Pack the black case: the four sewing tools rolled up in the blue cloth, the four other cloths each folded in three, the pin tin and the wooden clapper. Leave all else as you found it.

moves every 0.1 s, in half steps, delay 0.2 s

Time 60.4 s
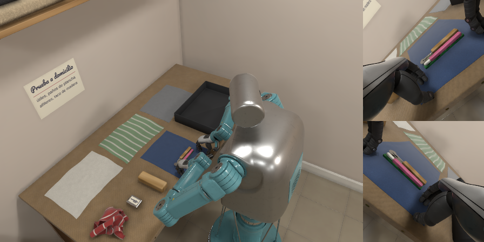C542 R515796508498600501418498557030t515524624i521569625m504570625e570747559 L488796469498600501582502443030t515476624i521431625m505431625e467757395

R499502502t502517496i499489497m500495498 L497502501t501486497i500508498m500505498
R496502502t503530490i499481494m500490497 L496502502t502473491i500516495m500509497
Rt504535484i499477491m500487495 Lt503473490i500517495m500509497
R497500501t503524488m500489496 L498500503t502477490i499515495m500509498
R496500502t499483507i501508504m500504504 L496500502t498517507i500491504m500497503
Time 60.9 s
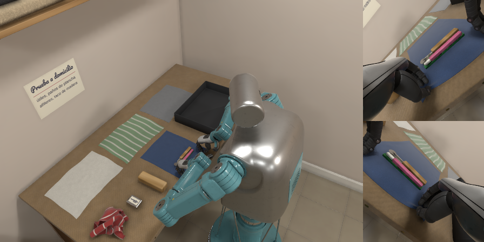C542 R515796509498600501418498557000t517545618i520555621m504562623e570747559 L488796470498600501582502443001t517457619i521443622m505438623e467757395

R495500504t500485507i501506503m500507505 L495500504t499514506i500494503m500495503
Rt501500501i500496499m500501501 L495500504t501497500i500506499m500502500
R498500503t499496503i500501501m500499501 L496500502t504474488i499518493m500510496
R496500502t500502500i500498500m500499500 L496500502t504469483i499521490m500512495
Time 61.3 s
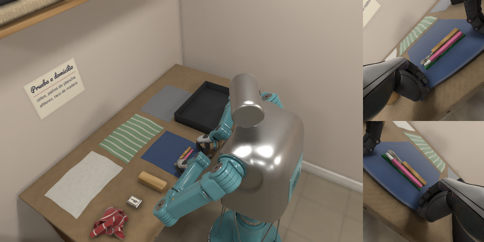C542 R514796509498600501418498557008t516538622i521560625m504562625e570746559 L487796470498600501582502443009t515463623i521440624m505438624e467757395

R496500502t501515494i500491497m500495498 Lt504477487i500517492m500509497
Rt499497501i500500501m500498500 L497500501t504481489
R499502502t500499500i500501500 L499500502i498518491m500506498
Rt502512495i499491496m500497499 Lt501514507i503497502m500496504
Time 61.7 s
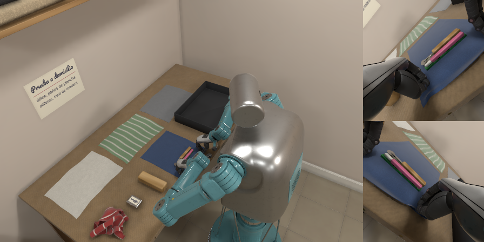C542 R514796510498600501418498557000t516545621i521555624m504557623e570746559 L486796471498600501582502443000t514449618i519445623m504447622e467757395

Rt500497501i500501500m500501500 Lt502508505i502499501m500496503
Rt501507497i500494498m500497499 Lt502496499i499507497m501500500
Rt503519491i499485494m500494498 Lt501502503i500502501m500503501
Rt505529483i499480490m501490495 Lt500502502
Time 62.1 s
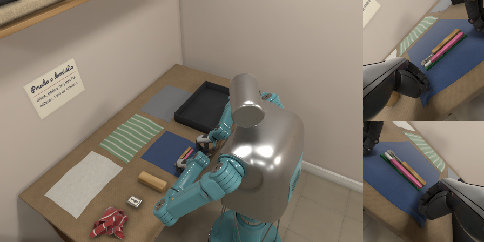C542 R514796510498600501418498557000t515543622i521555624m504557624e570746560 L486796471498600501582502443000t515456622i521444625m504445625e467757395

Ri499480490 L500500500t500501502i500503501m500503501
Rt506525485i499479489m500493496 Lt500496500i500505500m500505500
Rt501493505i501500502m499501503 Li500506499m500506500
Rt501493505 Lt501495499m500502499
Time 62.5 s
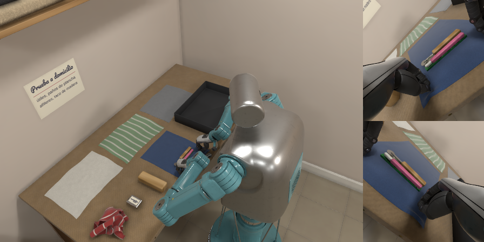C542 R514796510498600501418498557000t514549620i520554624m505553622e570746560 L486796471498600502582502443000t515457625i521446626m504448626e467757395

R498500499t501496504i500498501m500499502 Lt503481492i499514494m501506496
Rt501503501i500495500m500496501 Lt504467484i497523489m501511493
Rm500495500 Lt506460477i496527485m501513492
Ri500494499m500494500 Lt506462478
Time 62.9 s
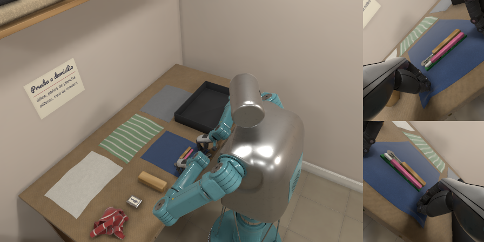C542 R513796510498600501418498557000t514543625i521553626m504553625e570746560 L486796471498600501582502443000t514455624i522449626m504451625e467757395

Rt503518494i498486495m501492497 Lt506464479
Rt505533485i497477489m502488493
Rt507542476i496471484m502486491
hold
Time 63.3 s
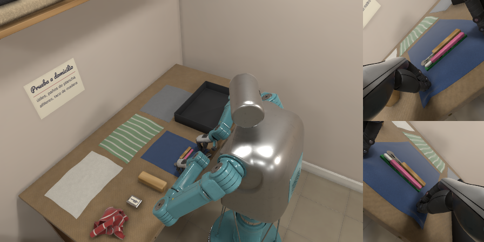C542 R513796510498600501418497557000t513545625i521551626m504548626e570746560 L486796471498600501582502443000t514451623i522450626m504452625e467757395

Rt508538478
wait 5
R500500500 L500500500
hold
hold
hold
hold
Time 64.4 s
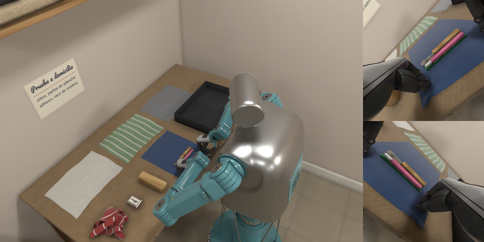C542 R513796510498600501418498557000t513550623i522548625m503548625e570746560 L486796471498600501582502443000t514451623i522450625m504452625e467757395

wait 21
R497500501 L497500501 B499500500
R495500504 L495500504 B497500500
R492500504 L492500504 B496500500
R490500508 L491500506 B494500500
R487500508 L487500508 B493500500
R486500510 L485500512 B491500500
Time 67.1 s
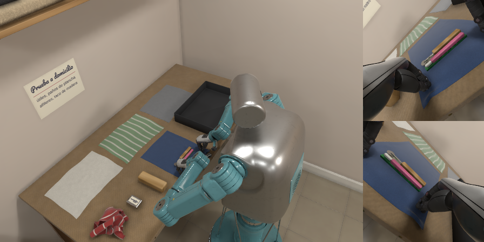C542 R513796510498600501418498557000t513550623i522548625m503548625e571746559 L486796471498600501582502443000t514451623i522450625m504452625e468756395

R482500512 L482500512 B490500500
R480500513 L480500513 B488500500
R478500514 L478500514 B487499500
R477500516 L476500515 B487499500
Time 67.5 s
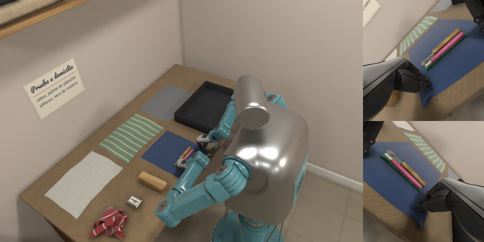C542 R513796510498600501418498557000t513550623i522548625m503548625e574745557 L486796471498600501582502443000t514451623i522450625m504452625e470756393

R476502518 L475500517 B486500500
R475500517 L475500517 B485500500
R472500517e491488503 L475500517 B484500500
R471500519e491488503 L472500520 B484500500
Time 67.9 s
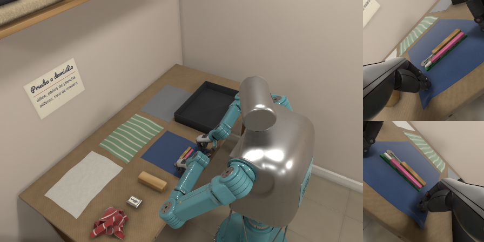C542 R513796510498600501418498557000t513550623i522548625m503547625e578744555 L486796471498600501582502443000t514451623i522450625m504452625e474754391

R472500520e492490502 L471500519 B484500500
R472500517 L471500519 B484499500
R472500517 L472500517e492488509 B484499501
R473500518 L473500518e492486509 B484500501
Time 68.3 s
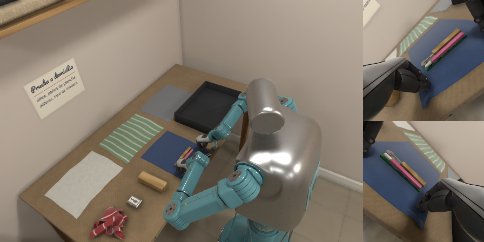C542 R513796510498600501418498557000t513550623i522548625m503548625e582741551 L486796471498600501582502443000t514451623i522450625m504452625e479753388

R473500518 L472500517 B484500500
R475500517 L475500517 B485500500
R475500517 L476500518 B485500500
R475500517 L475500517 B486500500
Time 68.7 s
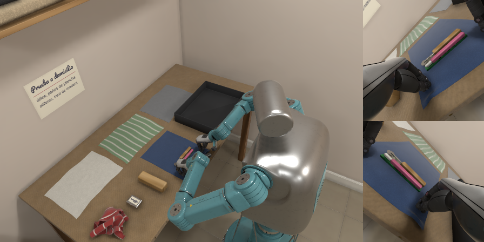C542 R513796510498600501418498557000t513550623i522548625m503548625e586740547 L486796471498600501582502443000t514451623i522450625m504452625e483751386

R478500514 L478500514 B487500500
R481500514 L481500514 B489500500
R483500511 L482500512 B490500500
R484500509 L484500509 B491499500
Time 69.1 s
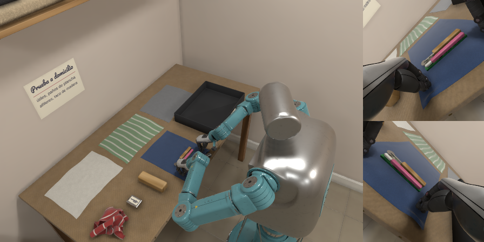C542 R513796510498600501418498557000t513550623i522548625m503548625e590739543 L486796471498600501582502443000t514451623i522450625m504452625e488750385

R487500508 L487500508 B493499500
R490500508 L490500508 B494500500
R491502506 L491500506 B496500500
L494500501 B497500500
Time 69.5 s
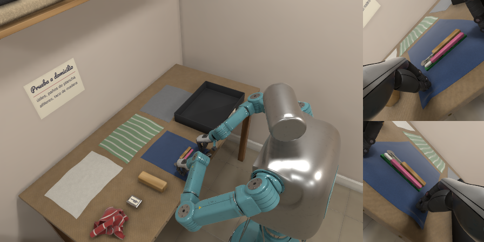C542 R513796510498600501418498557000t513550623i522548625m503548625e592739541 L486796471498600501582502443000t514451623i522450625m504452625e491749384

R499500502
hold
hold
hold
R500500500 L500500500
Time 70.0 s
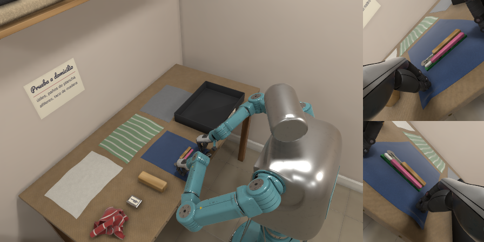C542 R513796510498600501418498557000t513550623i522548625m503548625e593739540 L486796471498600501582502443000t514451623i522450625m504452625e492749384

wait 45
R500502500 L500502500
hold
R501502498 L501502498
R504502498 L504502498
R508502496 L508502496
R512502493 L512502493
R514502490 L514502490
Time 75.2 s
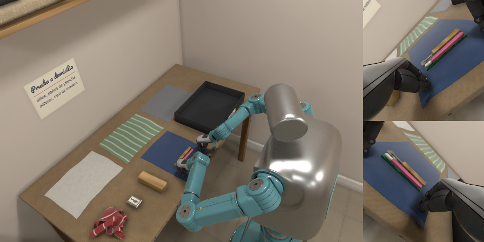C542 R514796509498600501418497557000t513550623i522548625m503548625e593739540 L487796471498600501582502443000t514451623i522450625m504452625e492749384

R518502488 L515502488
R519502486 L519502486
R519502486 L519502486
R519502486 L519502486
